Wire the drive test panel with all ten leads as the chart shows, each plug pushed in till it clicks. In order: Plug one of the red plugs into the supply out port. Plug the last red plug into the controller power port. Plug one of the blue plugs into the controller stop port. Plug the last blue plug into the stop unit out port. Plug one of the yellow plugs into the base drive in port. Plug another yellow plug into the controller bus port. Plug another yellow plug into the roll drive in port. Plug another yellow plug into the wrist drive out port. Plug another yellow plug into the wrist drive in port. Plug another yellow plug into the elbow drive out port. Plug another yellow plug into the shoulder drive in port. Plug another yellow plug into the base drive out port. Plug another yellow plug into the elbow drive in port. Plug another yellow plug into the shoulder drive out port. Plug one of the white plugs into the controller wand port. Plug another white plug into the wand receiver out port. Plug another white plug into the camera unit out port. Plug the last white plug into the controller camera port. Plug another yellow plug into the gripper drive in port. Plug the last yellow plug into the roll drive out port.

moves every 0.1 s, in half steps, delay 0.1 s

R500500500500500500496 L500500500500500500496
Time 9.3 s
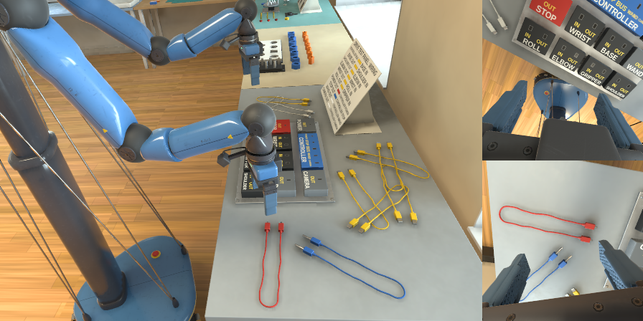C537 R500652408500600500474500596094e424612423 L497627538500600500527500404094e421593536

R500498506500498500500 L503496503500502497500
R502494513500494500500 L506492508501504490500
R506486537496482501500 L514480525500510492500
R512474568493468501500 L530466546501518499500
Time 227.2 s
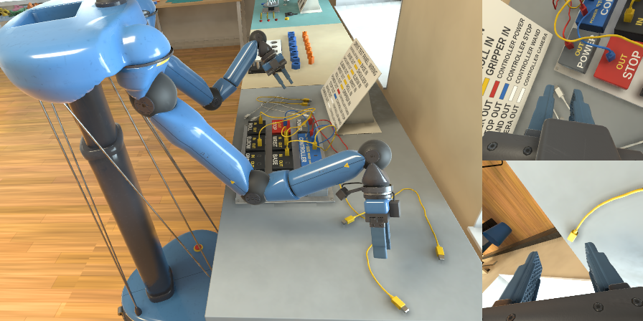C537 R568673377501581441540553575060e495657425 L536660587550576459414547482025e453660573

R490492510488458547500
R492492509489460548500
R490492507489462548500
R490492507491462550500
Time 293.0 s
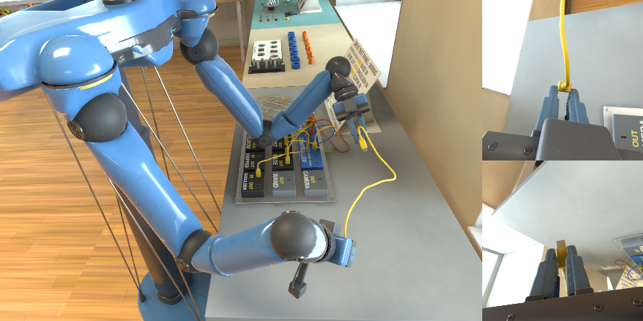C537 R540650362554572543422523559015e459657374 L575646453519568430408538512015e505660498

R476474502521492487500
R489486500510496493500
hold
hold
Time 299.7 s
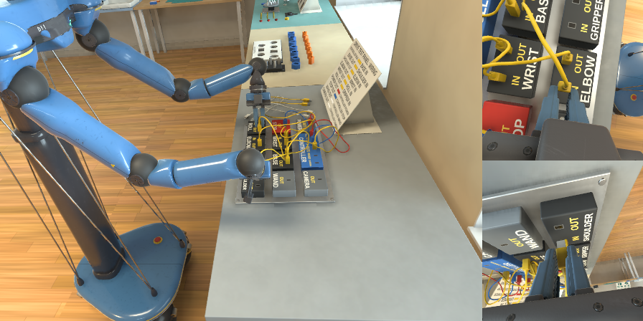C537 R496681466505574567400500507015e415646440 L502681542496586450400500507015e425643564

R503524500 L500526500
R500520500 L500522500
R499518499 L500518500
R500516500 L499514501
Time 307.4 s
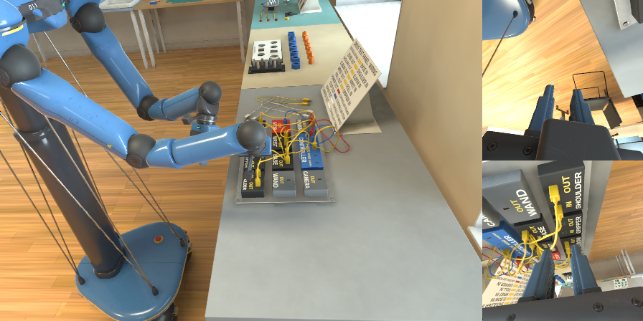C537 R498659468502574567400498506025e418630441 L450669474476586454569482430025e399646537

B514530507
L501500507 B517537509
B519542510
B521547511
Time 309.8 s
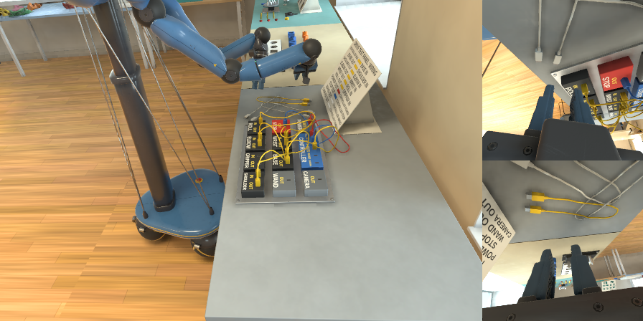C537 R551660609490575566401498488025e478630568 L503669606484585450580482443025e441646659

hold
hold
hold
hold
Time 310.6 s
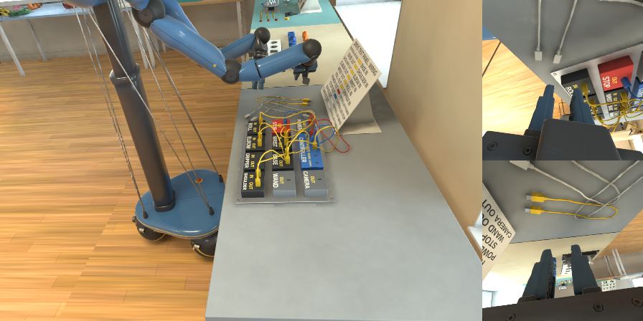C537 R551660608490575566401498488025e478630568 L503669606484586451580482443025e441646659

L503574486509510514500
L504600482513514518500
L503586486513512515500
L503554491509508508500
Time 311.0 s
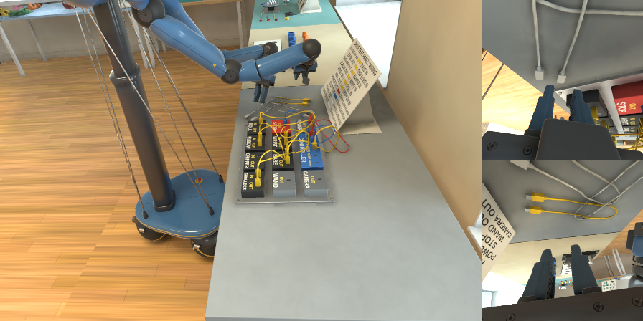C537 R551660609490575566401498488025e478630568 L503687603470586460576496436025e446643656

L499526496503504503500
hold
L499500501500500500500
hold
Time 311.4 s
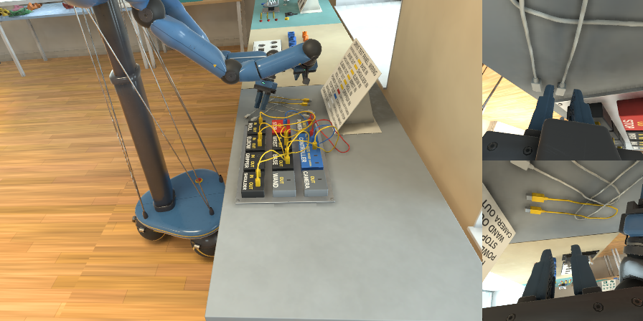C537 R551660609490575566401498488025e478630568 L503692602467586462575500434025e449640654

hold
L493504490
L481512479
L470520465
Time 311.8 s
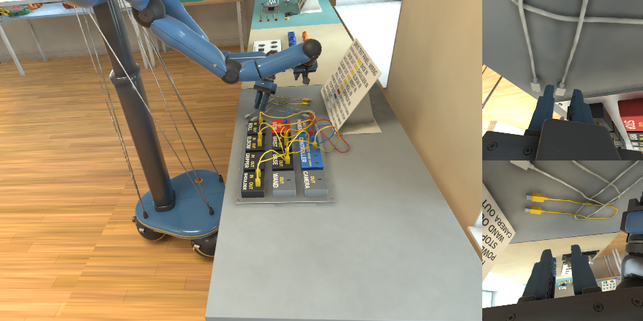C537 R551660609490575566401498488025e478630568 L502694600466586463575500434025e448641653

L466528461
L474528472
L487524487
L497514497
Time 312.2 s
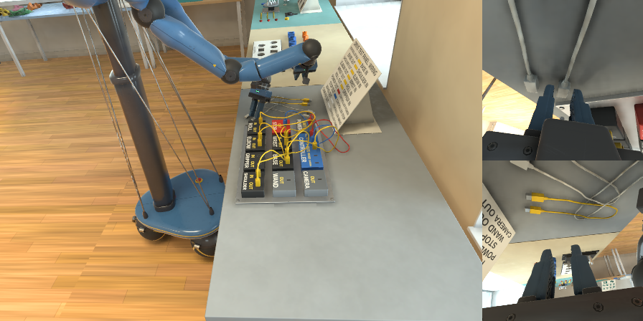C537 R551659608490575566401498488025e478630568 L496699594467587463575500434025e445642651

hold
hold
L500498500501500499475
hold
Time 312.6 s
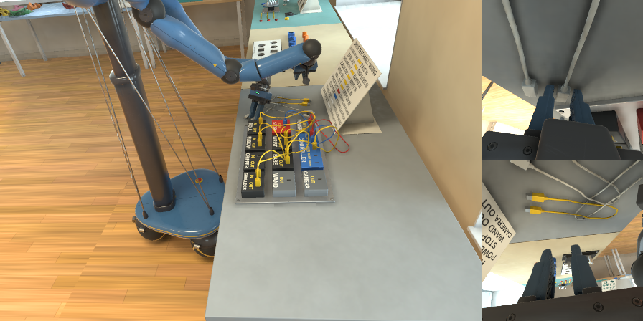C537 R551660609490575566401498488025e478630568 L496700594467587463575500434025e445642651

hold
hold
hold
hold
hold
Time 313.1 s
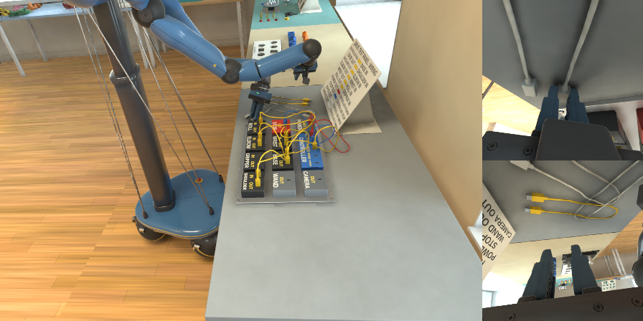C537 R551660609490575566401498488025e478630568 L496700594467587463575500434015e445643651

hold
R499498496499498496500 L504476501500494500500
R498498490497498492500 L509450503500486500500
R500496475491494480500 L514436505500478500500
R498496459484488468500 L521434507499468501500
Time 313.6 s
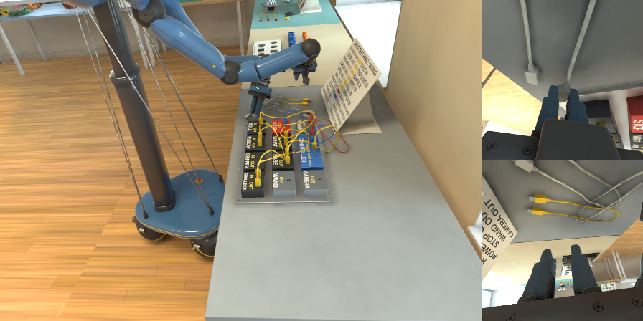C537 R551659607493576564401502486025e477631568 L498693594470587461580500439015e444643652

R497494443477484458500 L535434510499452501500
R498494436471480452500 L550434509501438501500
R498494434467478451500 L567438509503424500500
R498494434464476454500 L579446513503414500500
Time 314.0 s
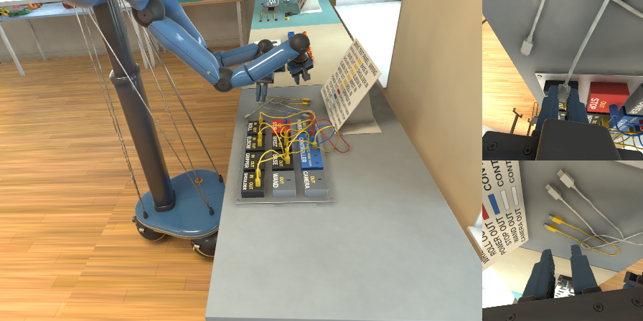C537 R550658594513586548409530470025e470637567 L507678596488587452597501476015e443644655

R499492432461476457500 L582464513503416500500
R499492432459476457500 L581484512501422499500
R499494432456474459500 L584504512500426497500
R498494434453476465500 L586522512497430497500
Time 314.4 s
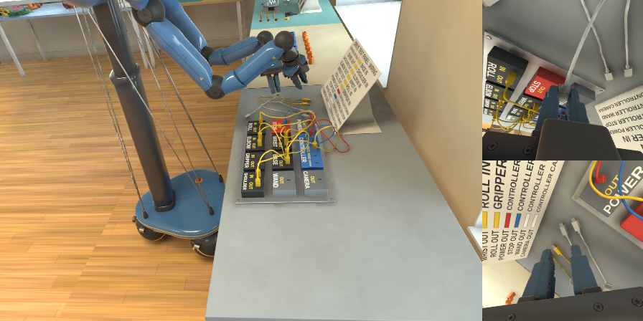C537 R550656579536590526431544443025e461644566 L526672599518588455593501538015e445644655

R498494434450476468500 L589544512497436497500
R499494432447476471500 L585562513500444497500
R499494432445478474500 L567570515501458499500
R499494435445480477500 L543570514501472499500
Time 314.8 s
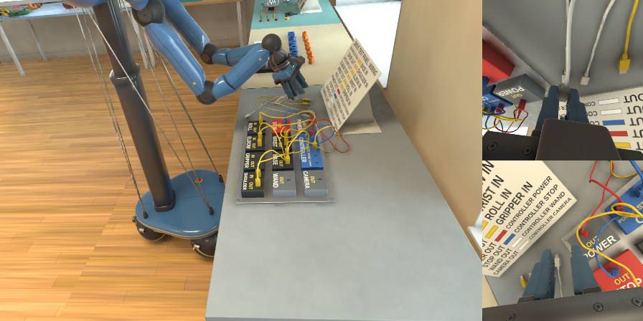C537 R549655563555584500454530417025e451649566 L545682601536587467566501575015e449640653

R499494443450484482500 L517570511501486499500
R498494453457488486500 L499566510501496499500
R498496470473492490500 L496548507
R498498484486496495500 L497528503
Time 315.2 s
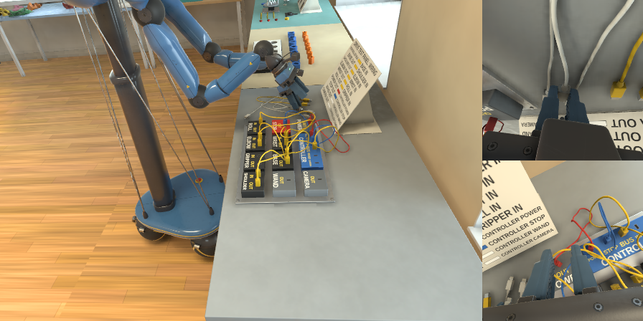C537 R549654551566572478467502406025e442653566 L548698604540587471559500581015e452638652

L497512500500500500500
hold
hold
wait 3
R499500501 L499500501
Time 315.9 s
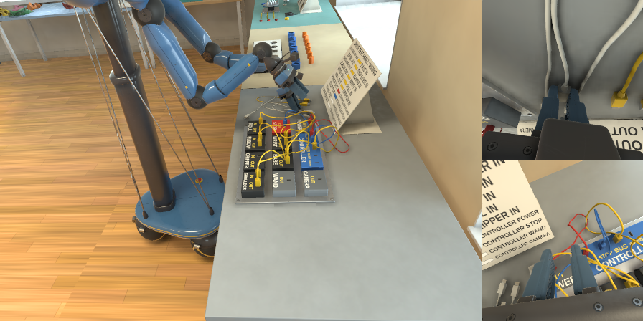C537 R549654551567571477467500405025e441653566 L548699604540587471559500581015e451638652

hold
hold
hold
R500498500 L500500500500500500510
L500500500500500500507
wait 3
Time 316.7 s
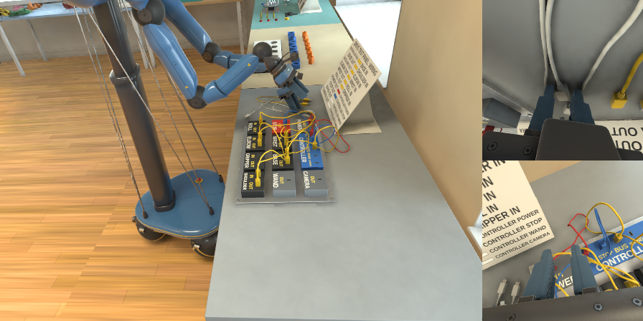C537 R549654551567571477467500405025e441653566 L548699604540587471559500581022e451638652

hold
hold
hold
L500486500500500500503
L500472500499500499500
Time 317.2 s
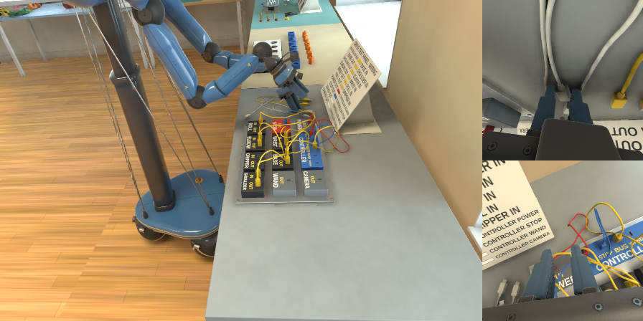C537 R549654551567571477467500405025e441653566 L548699604540587471559500581022e451638652

L503464506493500490500
L507462510484502479500
L513476515474504466500
L516492518468506458500
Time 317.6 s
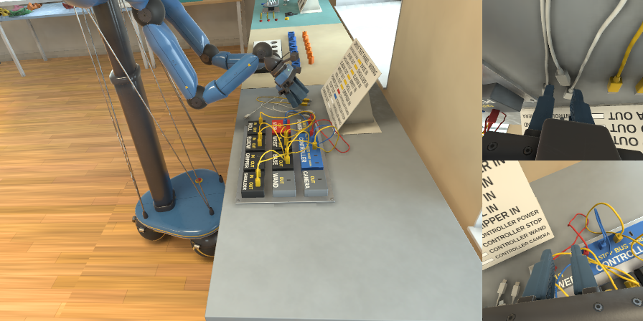C537 R549654551567571477467500405025e441653566 L549692605547581465559500581025e447642655

L512500517476504465500
L509500511484502479500
L504500504493500490500
hold
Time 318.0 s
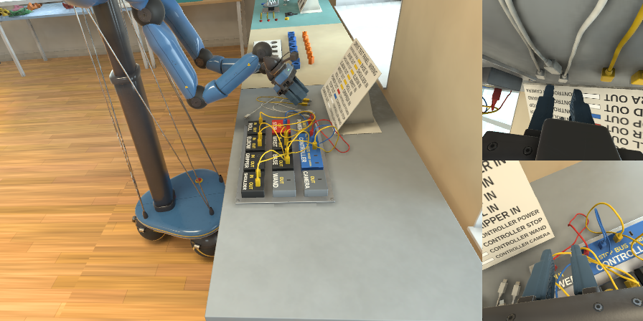C537 R549654551567571477467500405025e441653566 L552691608562561451562500579025e439648661

L500500500
hold
hold
hold
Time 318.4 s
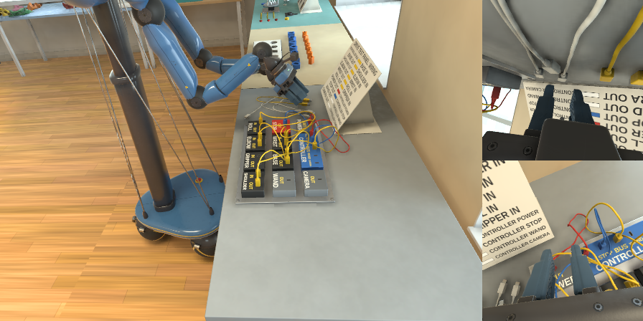C537 R549654551567571477467500406025e441653566 L552691608563559450561500579025e439648661

L506502494
L514506489499500499500
L528512477
L541518467
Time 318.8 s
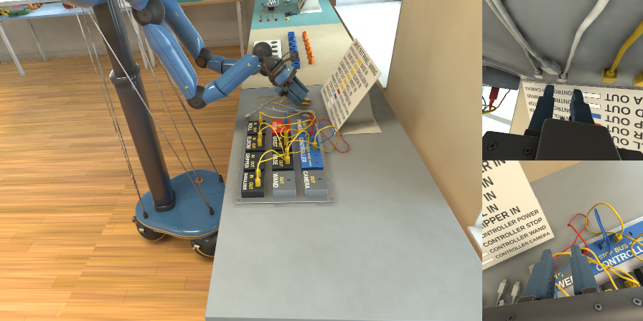C537 R549654551567571477467500405025e441653566 L554693607564559450561500579025e440647661

L539522468
L531524477
L517522486
L507516493
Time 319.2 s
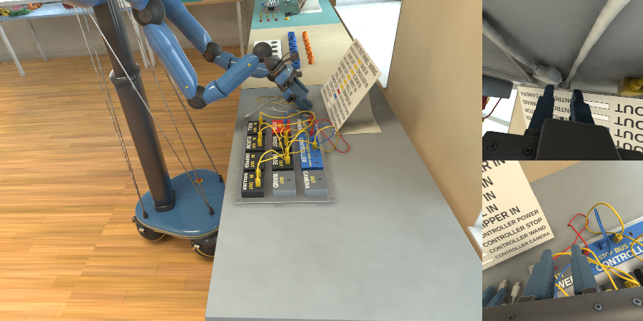C537 R549654551567571477467500406025e441653566 L562698600564559450561500579025e452639655

L501508499
L500502500
hold
L500500500500500500475
hold
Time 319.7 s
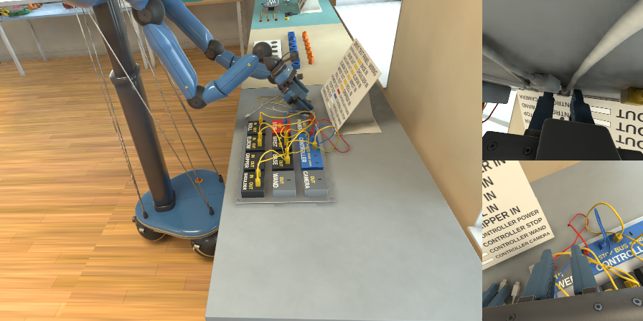C537 R549654551567571477467500405025e441653566 L562699600564559450562500579025e455636654

hold
hold
hold
hold
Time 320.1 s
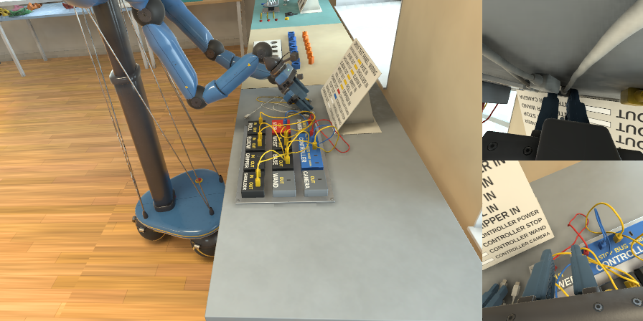C537 R549654551567571477467500406025e441653566 L563699600564559450562500579015e455636654

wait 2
L500478500
L499454501
L493432513500498497500
R497500503 L488420530499496493500
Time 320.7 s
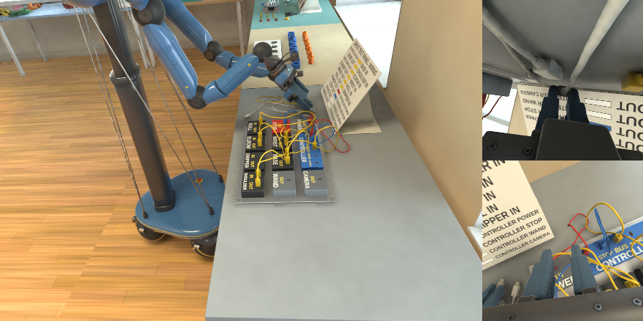C537 R549654551567571477467500405025e441653566 L562695600564559450561500579015e453638655

R496510516499502499500 L477442561496492487500
R496524533497504497500 L466474589494486480500
R495544559494510492500 L456490611494484477500
R492562582493514487500 L453492619494482475500
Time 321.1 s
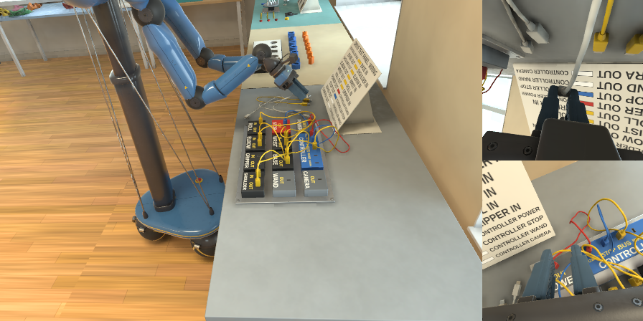C537 R548657554567570475466500406025e439654568 L558683612572551453556497583015e439648662

R491574598494516486500 L457494612495482476500
R490580602494516486500 L464496594496486479500
R491582603493516485500 L477498561497490486500
R493580602493516485500 L489500531499494493500
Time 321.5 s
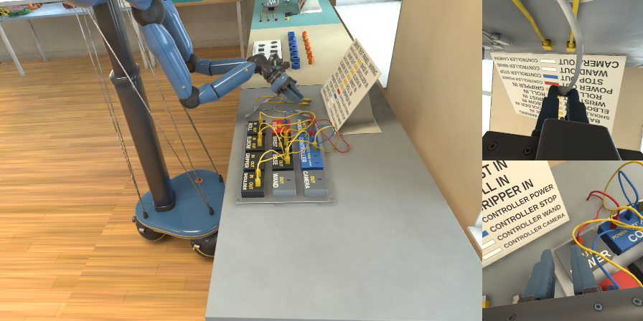C537 R547672575570561463455499411025e432656573 L548681636585536461545491589015e420656671

R493572593494514486500 L497500514
R494560578497512489500
R495540551499508493500
R495520526499504496500
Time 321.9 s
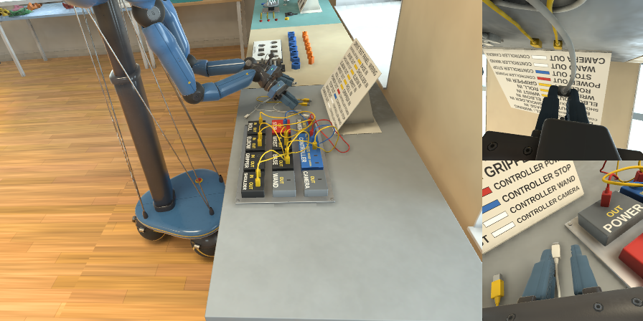C537 R545689595571551452445500417025e435654581 L547681641587533463542491590015e417656672

R497506509
hold
hold
hold
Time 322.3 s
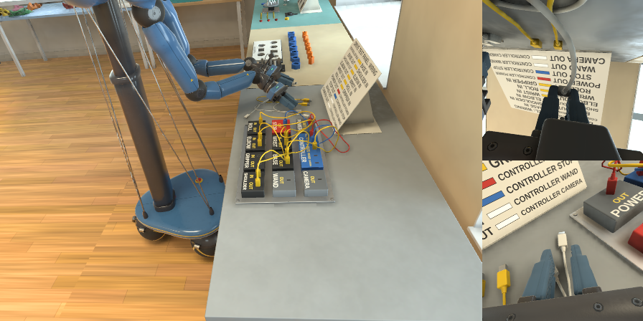C537 R545691599572550451443500418025e437653584 L547681641587533463542491590015e417656672

R507502496
R515506490
R531512480501502501500
R545518471
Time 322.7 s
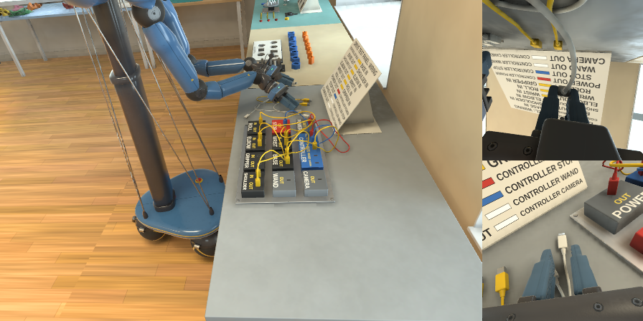C537 R547692598571550451443500418025e438653584 L547681641587533463542491590015e417656672

R545524471
R535526476
R522522486500500500500
R508516494
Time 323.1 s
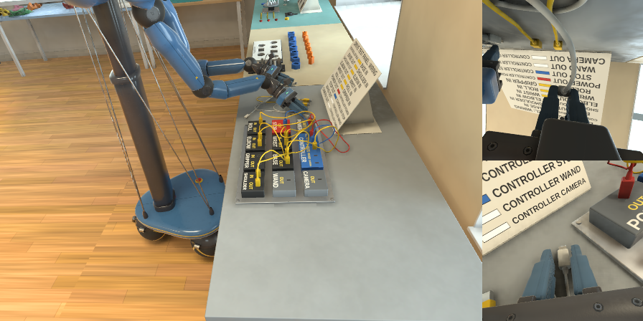C537 R556697591571551450443500418025e445650585 L547681641587533463542491590015e417656672

R501508499
hold
hold
R500502500500500500475
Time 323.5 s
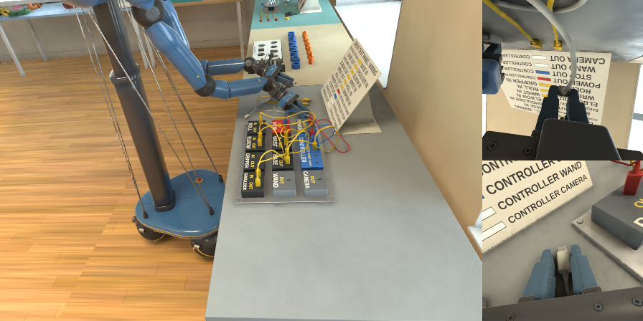C537 R557699591571550450442500418025e447649585 L547681641587533463542491590015e417656672

hold
hold
hold
hold
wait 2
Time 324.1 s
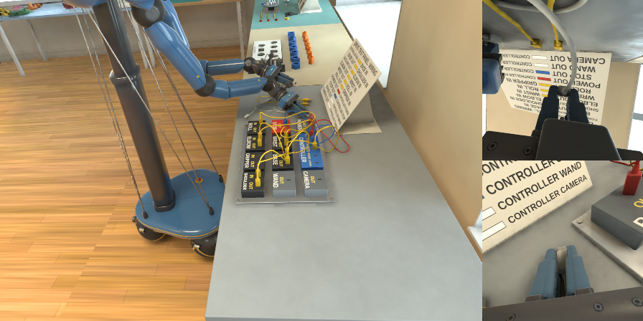C537 R557699591571550450442500418015e447649585 L547681641587533463542491590015e417656672

hold
R500480500 L500498500503502500500
R500454500501502501500 L500496500508506497500
R500424497509506503500 L500488500523512494500
R500406492517512505500 L499480501534520491500
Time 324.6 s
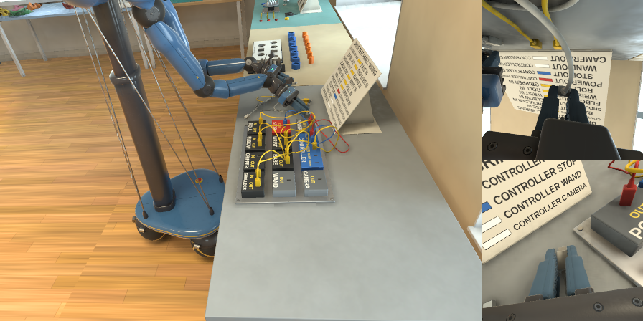C537 R557693591570552450442501419015e446650584 L547680641586534462545485588015e417656672

R498414482534524511500 L497474503544528490500
R498428476551534516500 L499472504549534487500
R500434472562536519500 L500470503552536484500
R500432469568534519500 L500470503552538484500
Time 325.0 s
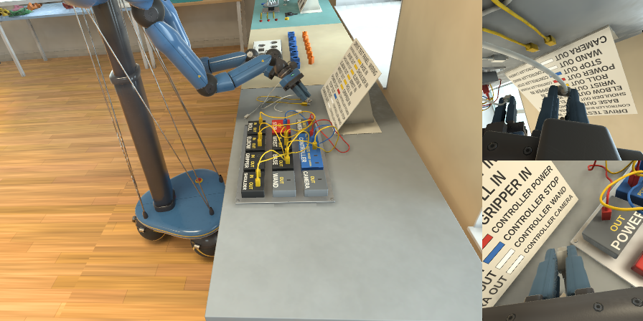C537 R557674587555572457426518435015e450648583 L546675641580540456559453565015e419656673

R498430467570528520500 L500470503551538482500
R497428469569522518500 L499470501549540481500
R497428469567514515500 L499472501549540481500
R498428467564506512500 L499470501548542480500
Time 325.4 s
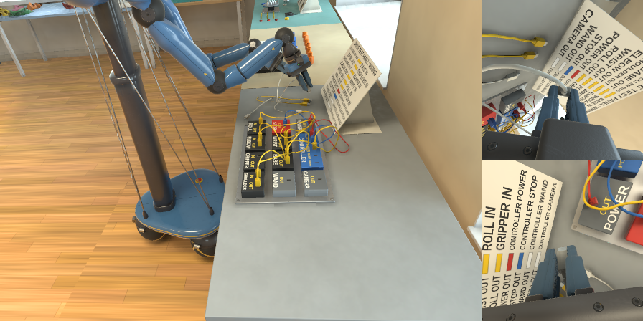C537 R556659580539592492413534464015e462643576 L546668642572548450564426522015e424655673

R498428467561498509500 L497470503546542478500
R497430466558492506500 L499470504546542478500
R497436469548488502500 L500472503545544480500
R497446475540488500500 L500470503544546478500
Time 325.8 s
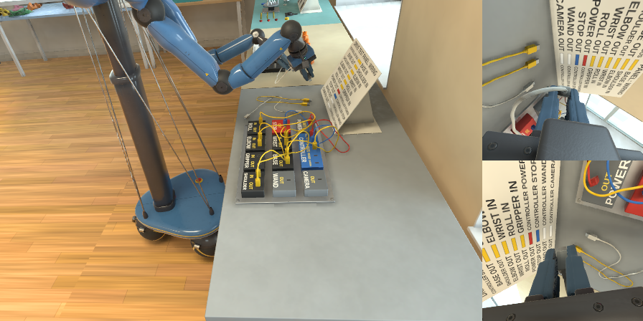C537 R555644573534588534412542478015e469638562 L546662643564555446549417474015e431652674

R498464484525490500500 L499470504542546477500
R500482492511494500500 L499470504541546476500
R500494497 L499472504541548476500
R500496500501500499500 L499472504539550477500
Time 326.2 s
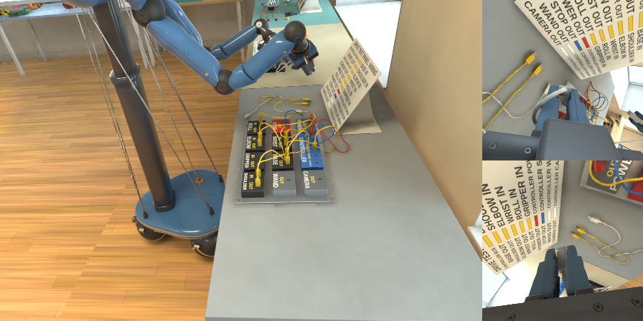C537 R555637570531581549413546480015e472634555 L546655643555562444518426436015e438649675

L499470504538550478500
R500500500 L499470501537550477500
L499470501535552476500
L497472503535552476500
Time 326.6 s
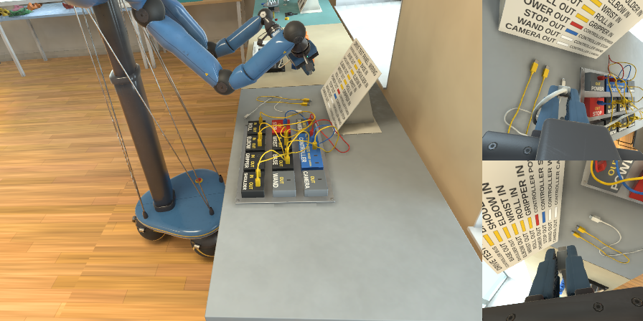C537 R555637570532581550414546480015e472634554 L546648644544570443471451418015e449643675

L499470504534554477500
L499470501531554477500
L499470501531554477500
L497472503529554476500
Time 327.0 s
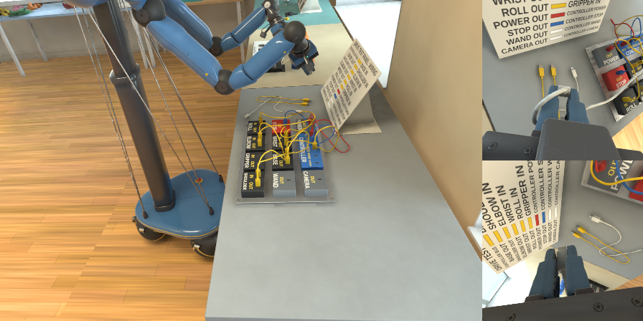C537 R555637570532581550414546480015e472634554 L545642645535576445436476427015e455639676

L499474504525550480500
L500478503520542486500
L499484501513528490500
L499492501506514494500
